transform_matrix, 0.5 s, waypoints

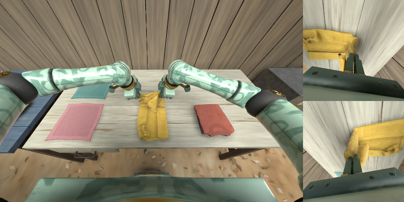R 517 -55 945, 24 26 -94, -97 0 -25, 3. L 517 74 942, 27 -25 -93, 96 0 27, 4. Base. Head 0 52. Camera 137 0 1379, 61 0 -79, 0 -100 0
right matrix: 0.067 -0.968 0.243 0.517 -0.966 -0.002 0.258 -0.055 -0.249 -0.252 -0.935 0.945; gripper: 0.003
left matrix: 0.063 0.962 0.266 0.517 0.969 0.005 -0.246 0.074 -0.238 0.273 -0.932 0.942; gripper: 0.004
base: 0.000 0.000 0.000
head: -0.001 0.909

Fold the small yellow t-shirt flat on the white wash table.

right matrix: 0.086 -0.946 0.312 0.471 -0.966 -0.003 0.258 -0.058 -0.243 -0.323 -0.914 0.934; gripper: 0.006
left matrix: 0.089 0.939 0.331 0.468 0.969 -0.004 -0.249 0.070 -0.233 0.343 -0.910 0.933; gripper: 0.007
